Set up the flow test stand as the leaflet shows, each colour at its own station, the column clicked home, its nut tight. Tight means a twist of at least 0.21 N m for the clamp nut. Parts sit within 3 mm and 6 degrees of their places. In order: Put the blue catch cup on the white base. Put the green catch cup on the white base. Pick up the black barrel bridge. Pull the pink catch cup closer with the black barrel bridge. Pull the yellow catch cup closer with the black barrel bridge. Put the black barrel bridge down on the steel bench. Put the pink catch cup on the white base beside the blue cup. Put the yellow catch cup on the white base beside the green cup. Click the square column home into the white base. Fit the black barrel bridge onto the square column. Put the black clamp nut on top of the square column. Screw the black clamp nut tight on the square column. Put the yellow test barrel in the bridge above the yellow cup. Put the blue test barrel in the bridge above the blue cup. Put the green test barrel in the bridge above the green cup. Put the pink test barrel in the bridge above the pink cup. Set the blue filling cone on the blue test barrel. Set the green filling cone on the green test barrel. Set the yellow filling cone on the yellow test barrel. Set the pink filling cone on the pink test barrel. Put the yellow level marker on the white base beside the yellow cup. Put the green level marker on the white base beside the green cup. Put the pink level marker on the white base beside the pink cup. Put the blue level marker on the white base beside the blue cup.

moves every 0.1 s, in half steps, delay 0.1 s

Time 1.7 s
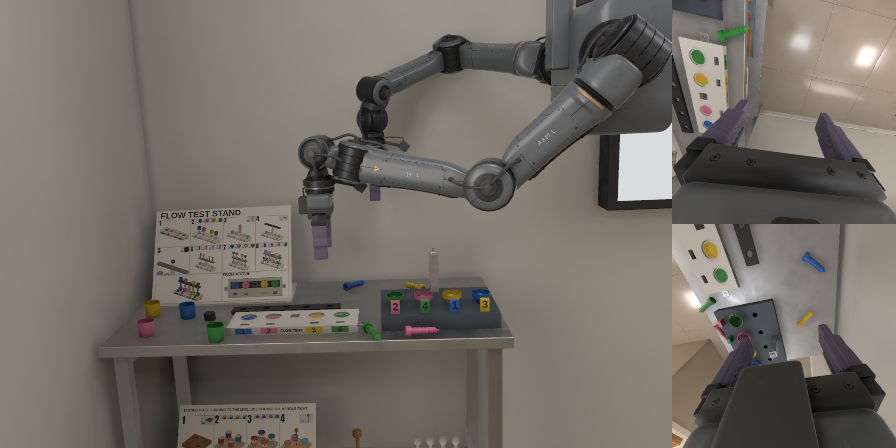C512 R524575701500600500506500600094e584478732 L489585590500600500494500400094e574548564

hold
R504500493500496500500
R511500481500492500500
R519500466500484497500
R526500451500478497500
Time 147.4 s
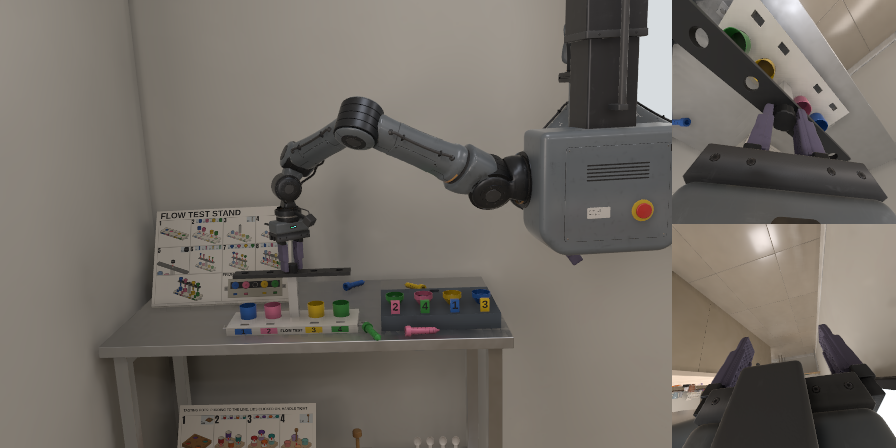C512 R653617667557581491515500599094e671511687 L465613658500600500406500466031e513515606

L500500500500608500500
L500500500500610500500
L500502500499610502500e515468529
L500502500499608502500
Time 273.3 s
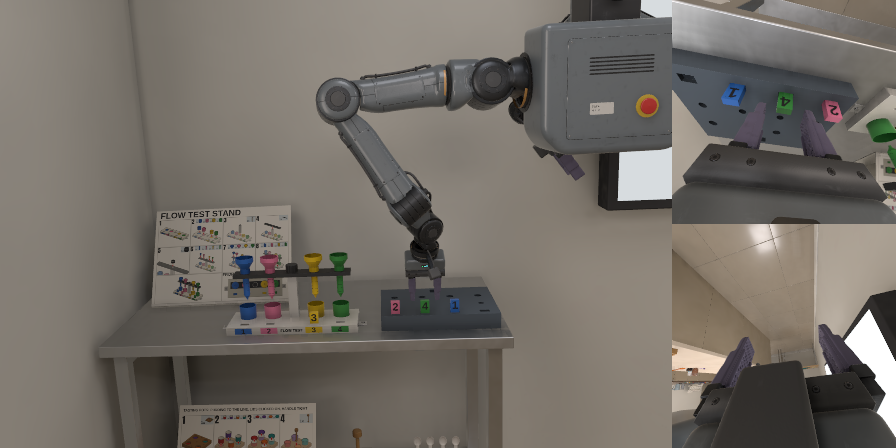C512 R653561667557581491515500599094e671456687 L550632640503593538400500506050e501507618

L500528506
L500520503
L500512503
L500506500
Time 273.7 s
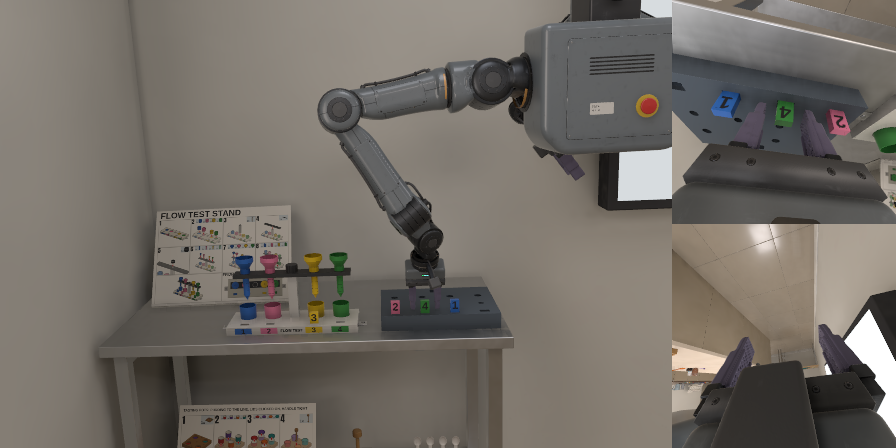C512 R653561667557581491515500599094e671456687 L550637641503593538400500506050e502512618

L500502500
hold
L500500500500500500465
hold
hold
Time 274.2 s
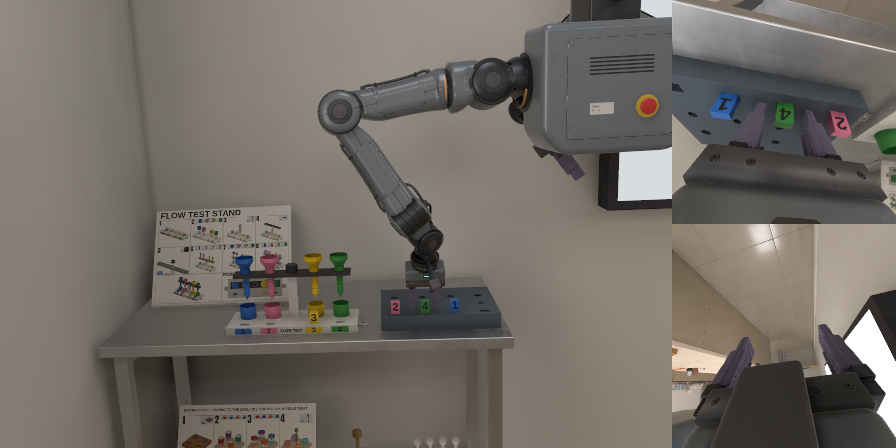C512 R653561667557581491515500599094e671456687 L550637641502593538400500506050e502512618

hold
hold
hold
hold
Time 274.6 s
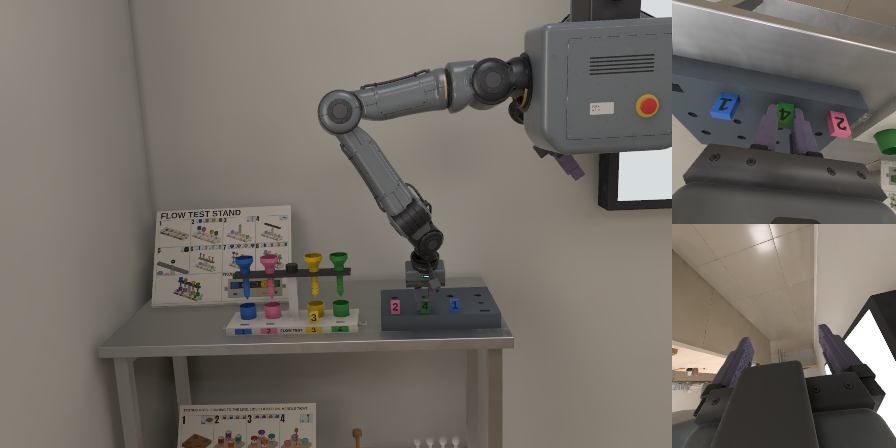C512 R653561667557581491515500599094e671456687 L550637641502593538400500506021e502512618

L500500500500500500493
L500500500500500500504
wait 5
L500494500
L500484500
L497472500
L492464501
L473458501
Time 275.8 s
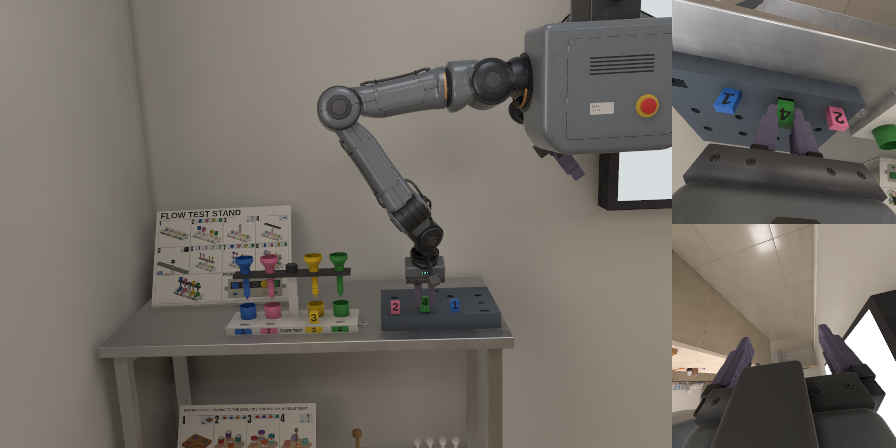C512 R653561667557581491515500599094e671456687 L549633641502593537400500506021e501506619

L451458503
L424466503
L405476503
L394494504
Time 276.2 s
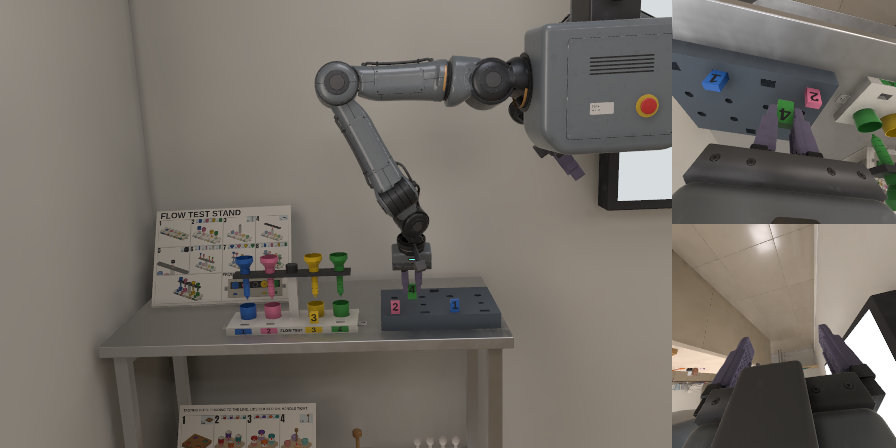C512 R653561667557581491515500599094e671456687 L536625641502593538400500506021e501491622

L394512504
L397528504
L400540504
L405546503
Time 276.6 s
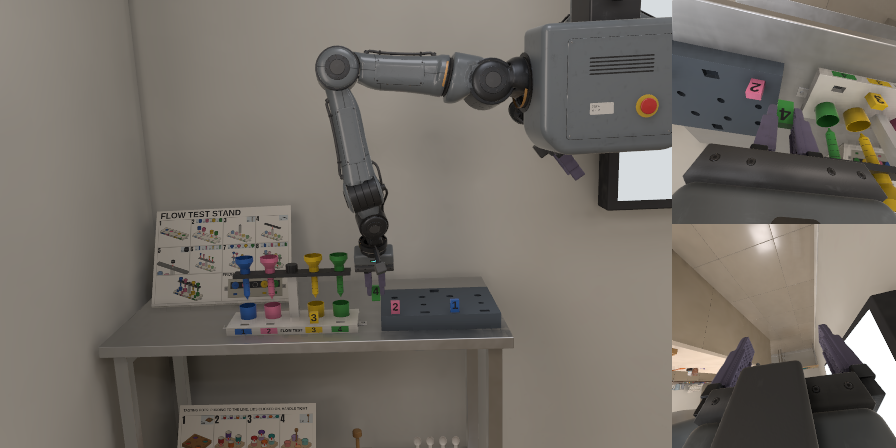C512 R653561667557581491515500599094e671456687 L513628642503593538400501506021e501490622

L414544503
L435532502
L459520502
L480510502
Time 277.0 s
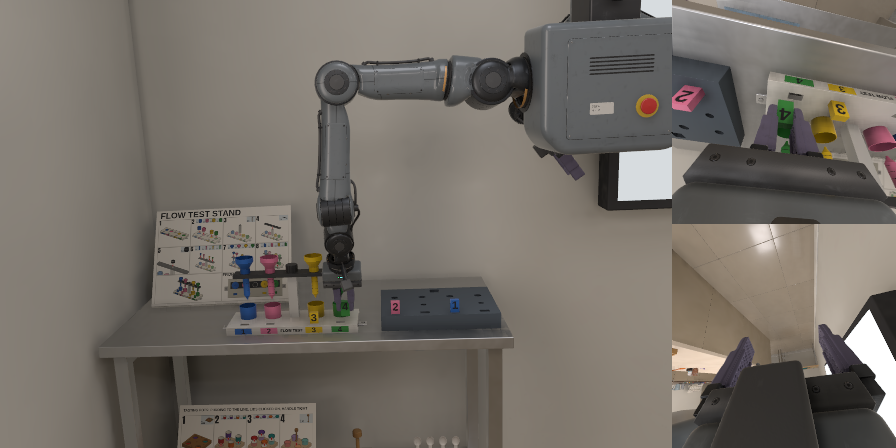C512 R653561667557581491515500599094e671456687 L498636643503593538400501506021e501496621

hold
hold
hold
L500500500
L500504500
